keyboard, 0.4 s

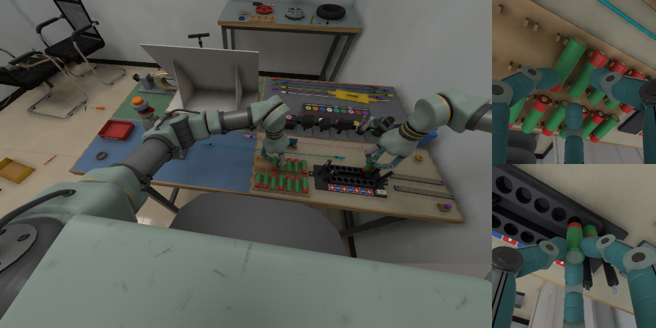R 468 511 316, -1 100 0, 99 0 -14, 13, tips 0 -14 147, 13 8 147, -12 7 146. L 125 560 360, 20 98 -3, 61 -10 79, 33, tips 0 25 146, 21 -12 147, -22 -12 146. Base. Camera 615, 0 86 51, 100 0 0

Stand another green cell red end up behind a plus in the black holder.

R> a1 f1 w1 x12 L> f4
